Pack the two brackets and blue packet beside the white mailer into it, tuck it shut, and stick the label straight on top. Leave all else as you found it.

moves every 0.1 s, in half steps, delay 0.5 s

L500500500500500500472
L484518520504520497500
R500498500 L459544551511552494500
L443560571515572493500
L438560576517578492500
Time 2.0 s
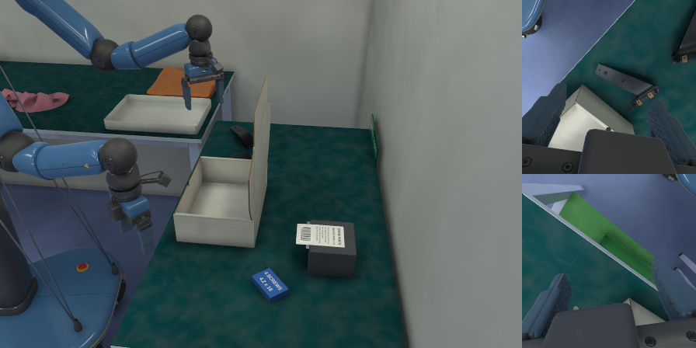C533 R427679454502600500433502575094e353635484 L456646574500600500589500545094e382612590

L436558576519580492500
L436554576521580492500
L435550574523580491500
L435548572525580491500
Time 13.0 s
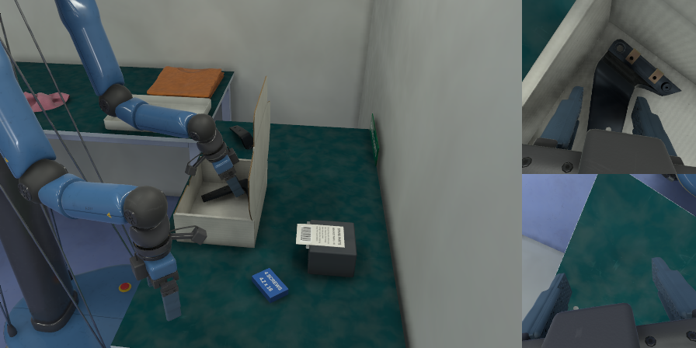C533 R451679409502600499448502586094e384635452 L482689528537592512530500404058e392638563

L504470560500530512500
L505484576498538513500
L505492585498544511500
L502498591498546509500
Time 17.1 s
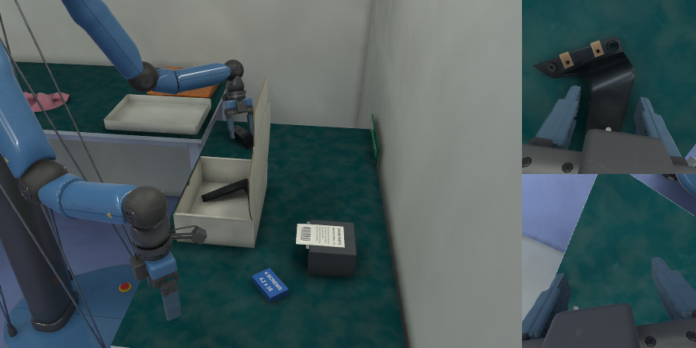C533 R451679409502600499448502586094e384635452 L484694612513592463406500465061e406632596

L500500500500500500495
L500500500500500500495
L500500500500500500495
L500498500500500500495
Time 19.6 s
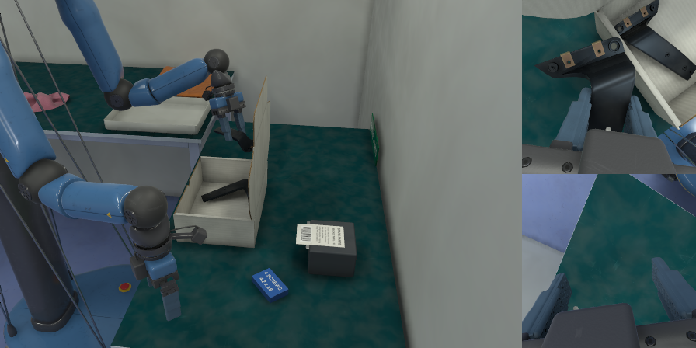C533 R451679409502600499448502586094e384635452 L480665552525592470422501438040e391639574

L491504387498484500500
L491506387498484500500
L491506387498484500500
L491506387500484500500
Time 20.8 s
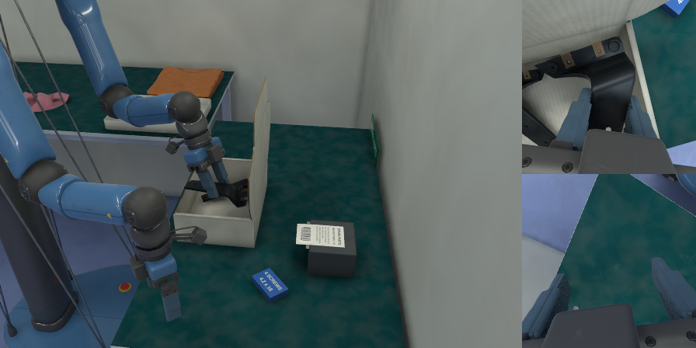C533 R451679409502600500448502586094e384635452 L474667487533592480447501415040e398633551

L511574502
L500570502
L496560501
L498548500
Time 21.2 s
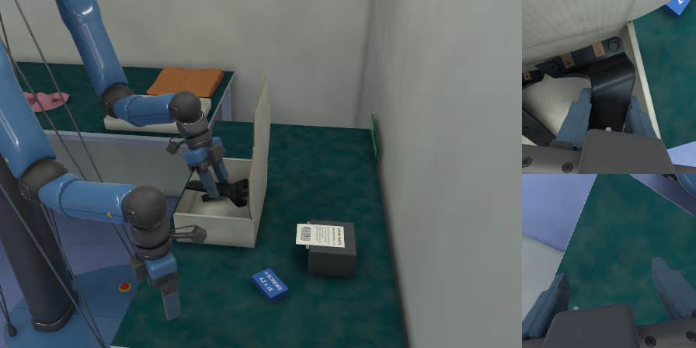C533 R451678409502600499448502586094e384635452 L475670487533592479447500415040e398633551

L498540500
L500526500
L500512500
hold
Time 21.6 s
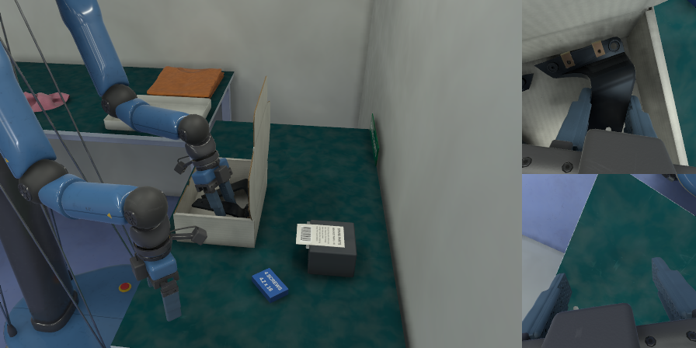C533 R451679409502600499448502586094e384635452 L478686487532592480447500415040e398633552

hold
L498498500500500500519
hold
hold
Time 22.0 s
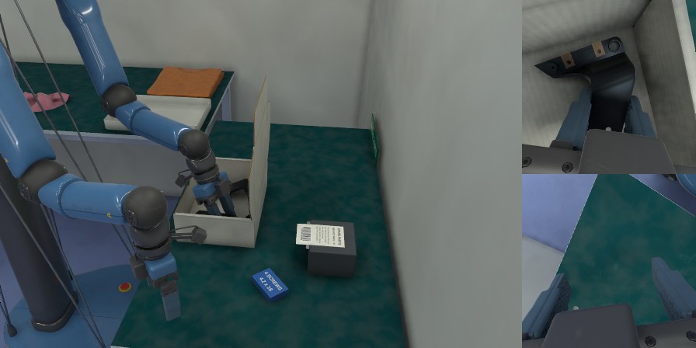C533 R451679409502600499448502586094e384635452 L477694487533592479447500415040e398633552

L500500500
hold
hold
hold
hold
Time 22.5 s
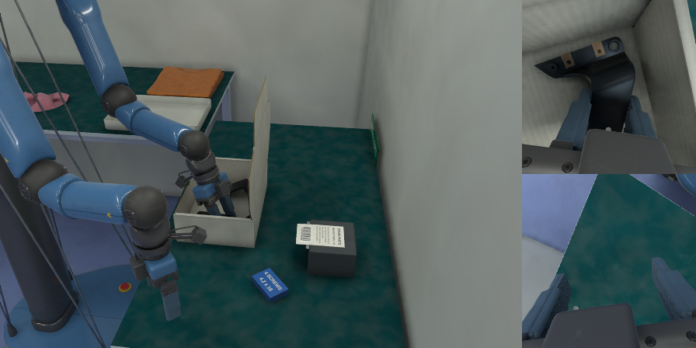C533 R451679409502600499448502586094e384635452 L477694487533592479447500415040e398633552

R513482503497478496500 L498472500
R528468507494454493500 L496440503
R538478509494436489500 L495422505
R545498511491424487500 L494418511
R549508512487420488500 L493432544498494502500
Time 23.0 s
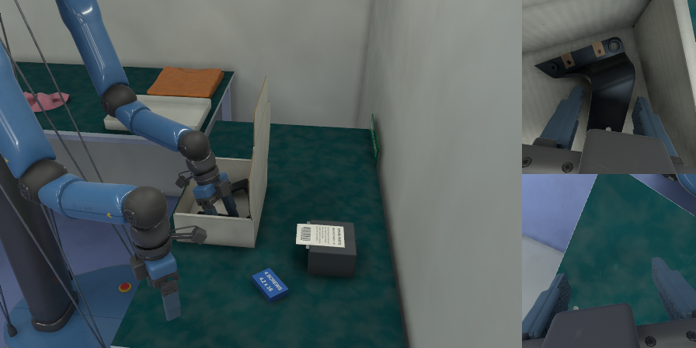C533 R451679409502600499448502586094e384635452 L477694487533592479447500415059e398633552

R551510512487418486500 L490456584496486503500
R549510512487418486500 L489476606496482503500
R548510515483418487500 L489488615496480503500
R548510517483418487500 L487494615496478503500
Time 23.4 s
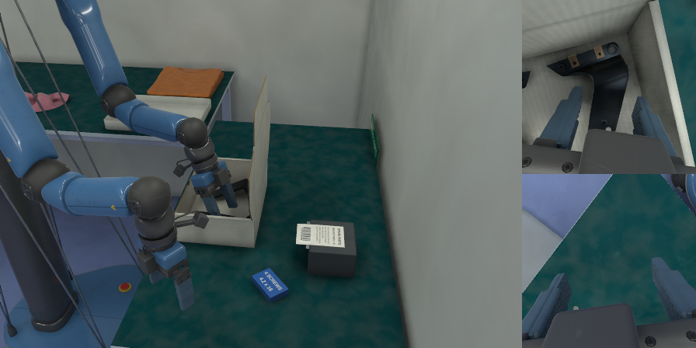C533 R457674410509600497420509560094e386635452 L477680488533592479447500415059e397634553

R548510517483418487500 L484494613496478503500
R546508517481418486500 L484492611498478500500
R545508519481418486500 L482494612498478500500
R544504524483418485500 L476492613498476498500
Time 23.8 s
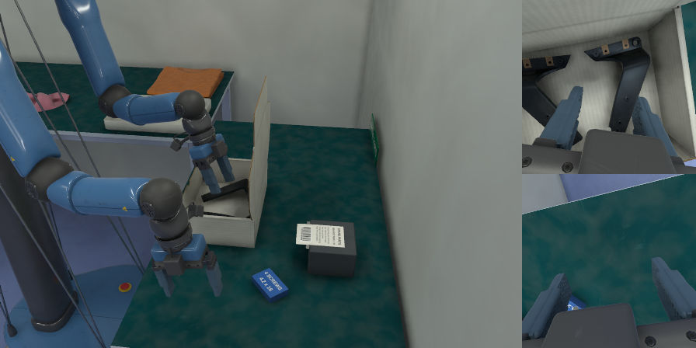C533 R469677413521598497402521500094e388634453 L474671506533592480456497410059e390638564

R542502526482418483500 L472490612497474495500
R540502527482418481500 L469492610497472495500
R537500529482418481500 L467492609499472494500
R535496530482418481500 L465492609500472492500
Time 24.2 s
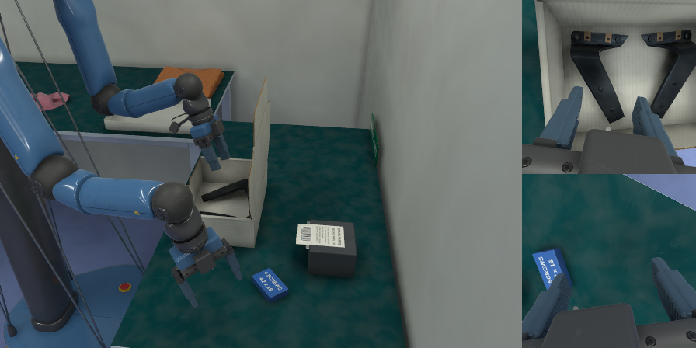C533 R479679417532595500425525439094e390633453 L471669531535592483471494405059e379641573

R533498530480418482500 L465494611502470491500
R531496531480418482500 L467496611502468491500
R524496530482426483500 L470496604503470493500
R516496519487454488500 L481498565501482496500
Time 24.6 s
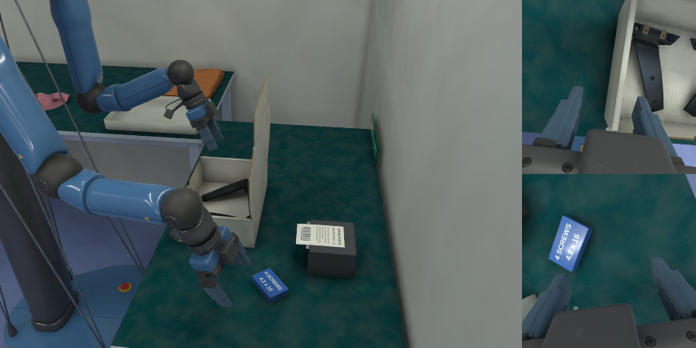C533 R489680423541591511479520404094e394631451 L465667556541590488490491401059e365641578

L494500522
hold
L500500500
hold
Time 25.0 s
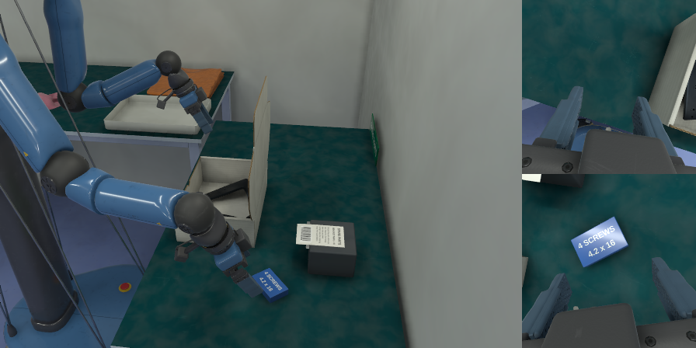C533 R496679429542587524541505409094e400628449 L457666580548588498512491401059e352640575

hold
R514530509
R530560518
R532562518
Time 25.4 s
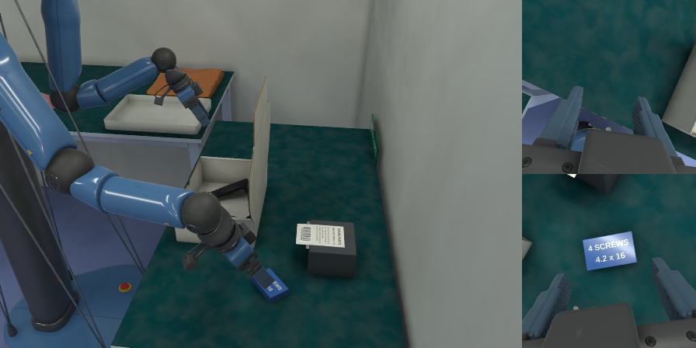C533 R497679431542587526553500415094e400627449 L456666585549587500516491402059e351639574

R527550515
R521542514
R515534511
R507518507
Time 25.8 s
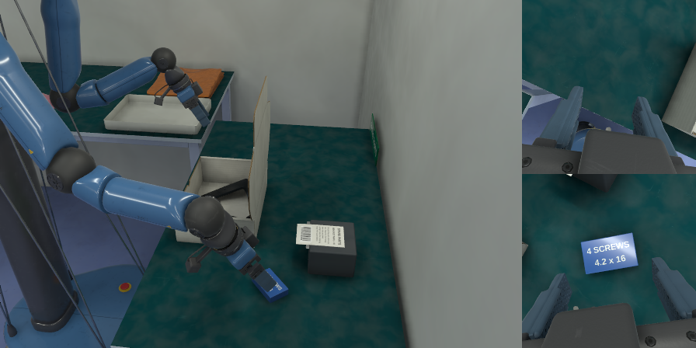C533 R500686433542587526553500415094e403625449 L455666585549587501516491402059e351639574

R502504502
hold
hold
R500500500502500500497
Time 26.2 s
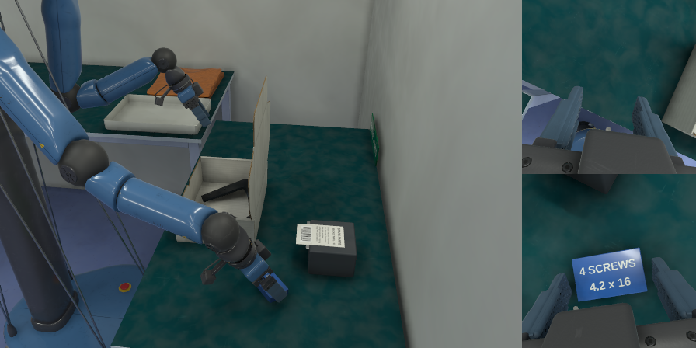C533 R506696436542587526553500415094e410620449 L456666585549587501516491402059e351639574

hold
R500498500500500500500
hold
R498500500500500500497
hold
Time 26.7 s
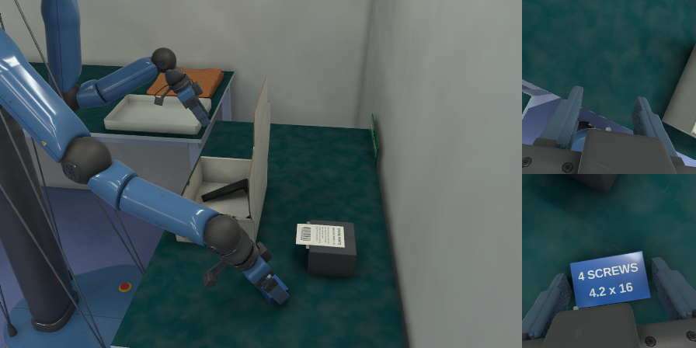C533 R506697436542587527553500415094e411620448 L456666585549587501516491402059e351639574

R500500500500500500497
hold
R500498500500500500497
hold
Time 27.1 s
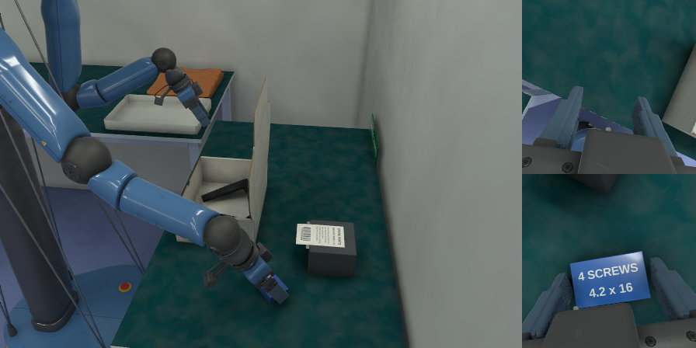C533 R506697436542587527553500415088e411620448 L456666585549587501516491402059e351639574

R500500500500500500497
hold
R500500500500500500497
hold
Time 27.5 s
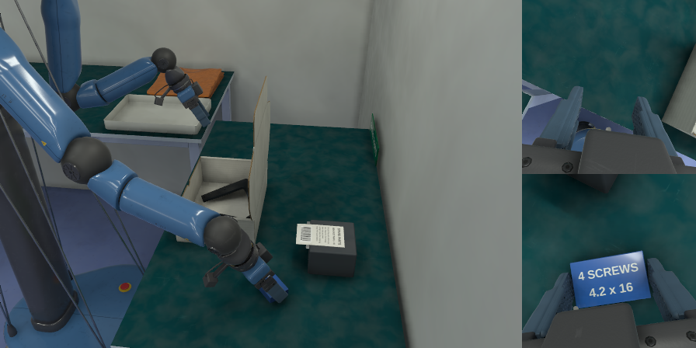C533 R506697436542587527553500415082e411620448 L456666585549587501516491402059e351639574

R498484500
R495456503
R486444509500502500500
R469450519500504500500
R457458527500506500500
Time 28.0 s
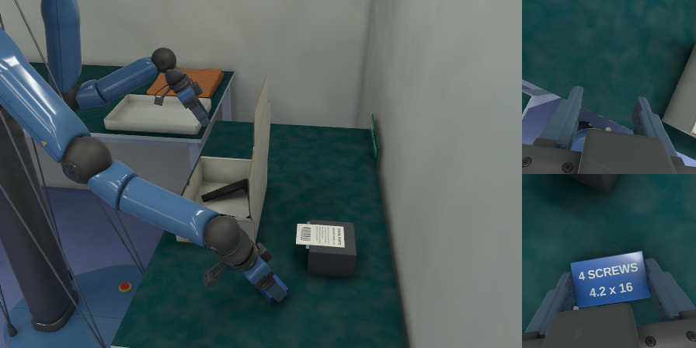C533 R506697436542587527553500415079e411620448 L456666585549587501516491402059e351639574

R449458533500508500500
R445456540500508500500
R440454547500510500500
R440452557500514500500
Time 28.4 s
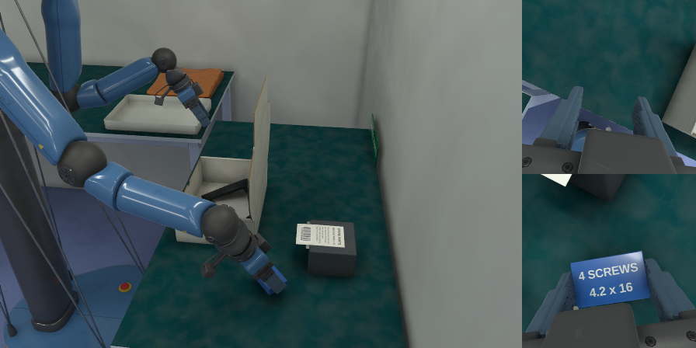C533 R504688437542587526552500415079e403626452 L456666585549587501516491402059e351639574

R441450569502518500500
R450456586502522500500
R469468600500526502500
R489482608500530502500
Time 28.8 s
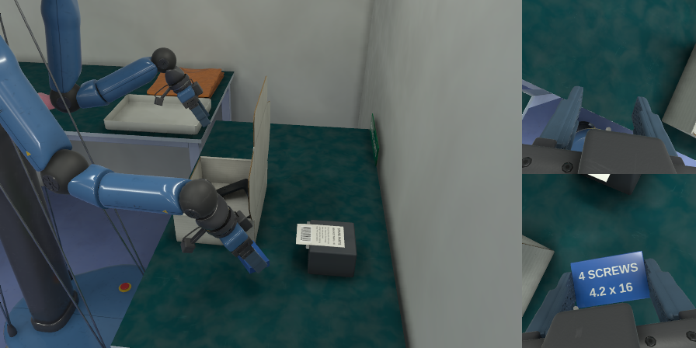C533 R492678445544587523547500412079e389635459 L456666585549587501516491402059e351639574

R508496611502532500500
R512506612502532500500
R509508615500532500500
R503508614500532500500
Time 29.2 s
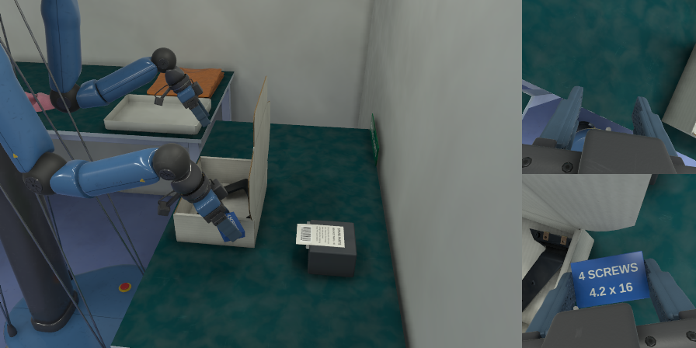C533 R480668462547587516532500405079e376639467 L455666585549587501516491402059e351639574

R496508613502532500500
R495506587502526500500
R498504539
R499502506
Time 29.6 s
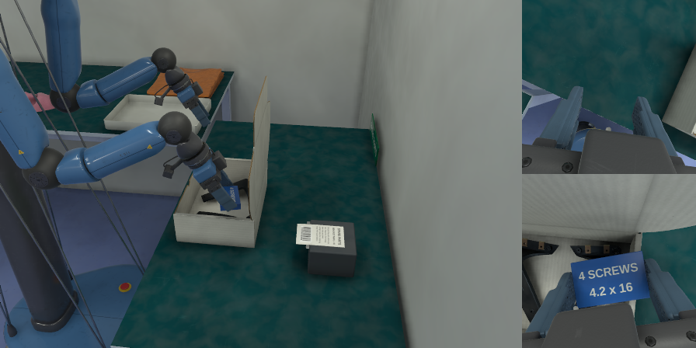C533 R481667487549587504508500400079e377639474 L456666585549587501516491402059e351639574

hold
hold
hold
R500528502503500514500 L500500502
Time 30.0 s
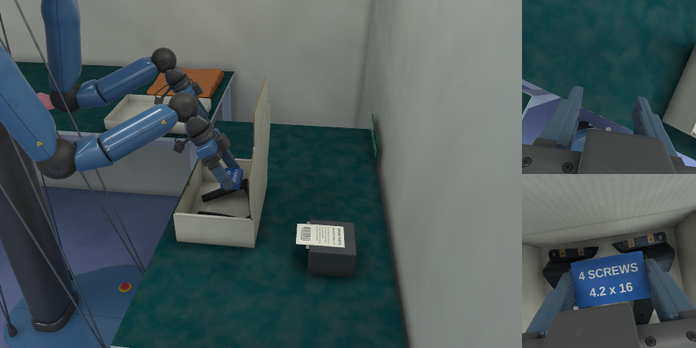C533 R481669508550587493487500401079e381637481 L456666586549587501516491402059e351639574

R500556502504500528500
R500566500504500532500
R500566498504500528500
R500564498501500516500
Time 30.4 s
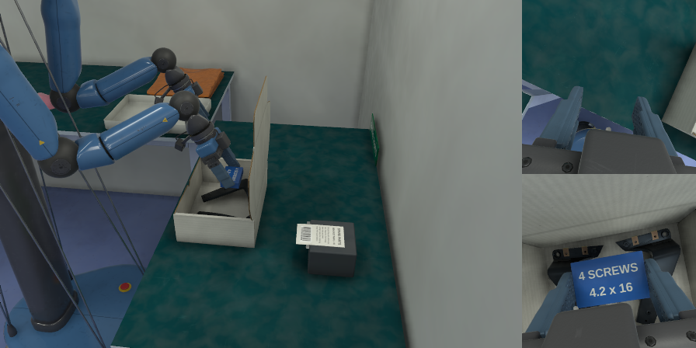C533 R481669507549587494487500401079e381637481 L456666585549587501516491402059e351639574

R498562500
R498552500
R498538500500500500500
R500520500
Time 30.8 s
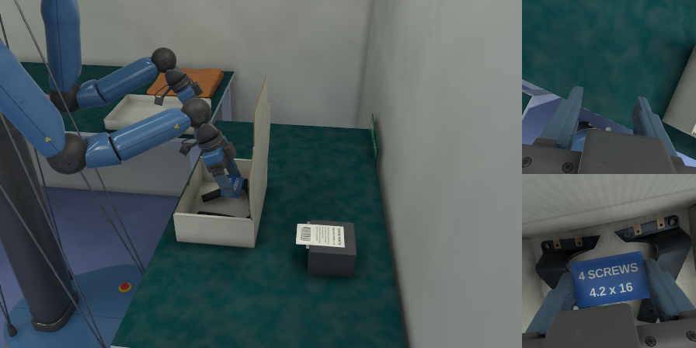C533 R481681508532595496487500401079e389634482 L456666586549587501516491402059e352639574

hold
hold
R500504500500500500508
hold
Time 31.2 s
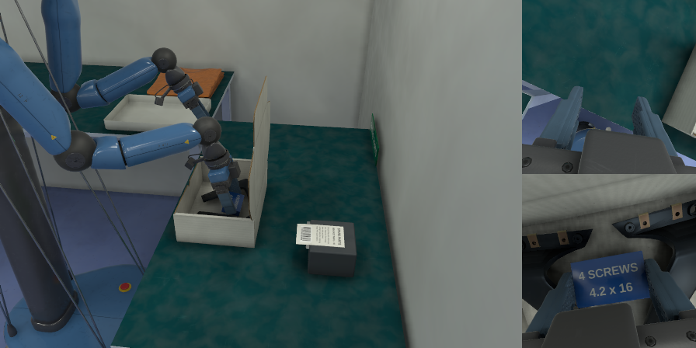C533 R481694508527596496487500401079e390634482 L456666586549587501516491402059e352639574

hold
hold
hold
hold
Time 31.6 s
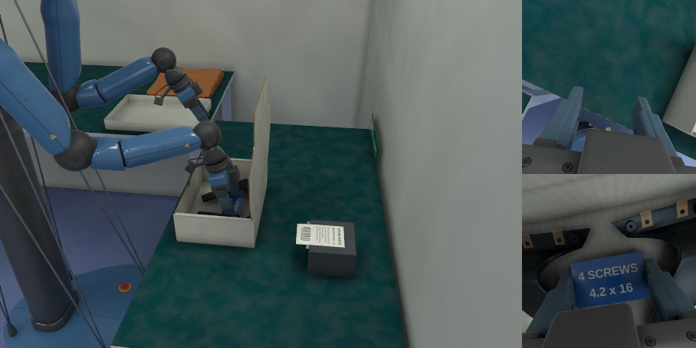C533 R481695508528596496487500401079e390634482 L456666586549587501516491402059e352639574

hold
hold
R498470500 L527488480479488506500
R498438498 L553474461458478513500
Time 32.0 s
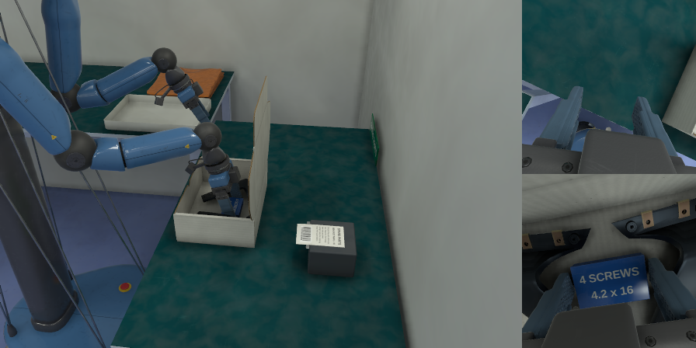C533 R481696508528596496487500401087e390634482 L456666586549587501516491402059e352639574

R497416496500498502500 L564466454450476516500
R497406486503492504500 L565466456451476518500
R494420452507474505500 L563462457453478520500
R493448414512456508500 L559458459454478524500
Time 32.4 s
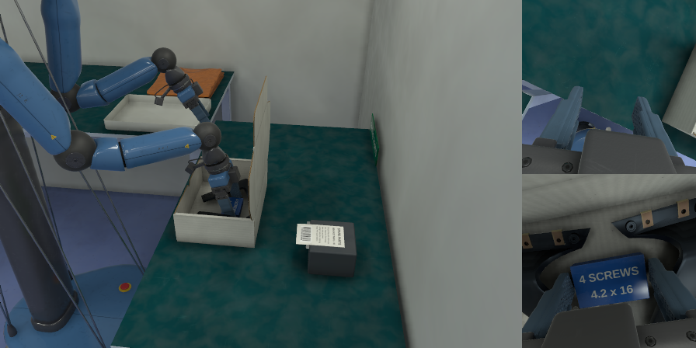C533 R481693508528596496487500401087e390634482 L458665584548588497520485403059e355640575

R491468396516448507500 L557454460454478526500
R493478395517448503500 L556450462456480525500
R496484401516448501500 L555446468459482527500
R498486409516450497500 L553442471459484531500
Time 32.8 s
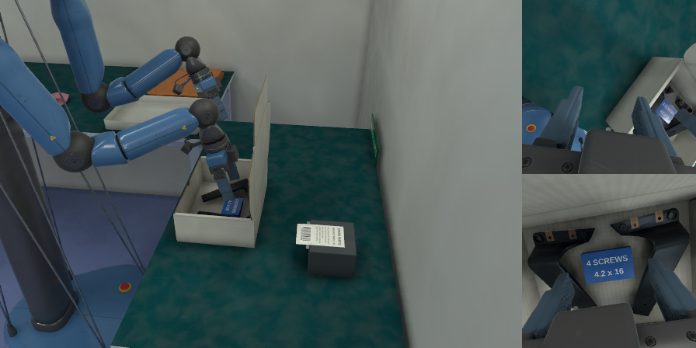C533 R480674503526597501496502400087e390634480 L472657574538588472541456420059e379641578

R497490415517452494500 L549438468462484534500
R500492420517450492500 L543436463463484538500
R509488423516448489500 L540436455466484542500
R518478429517444482500 L537436452468486545500
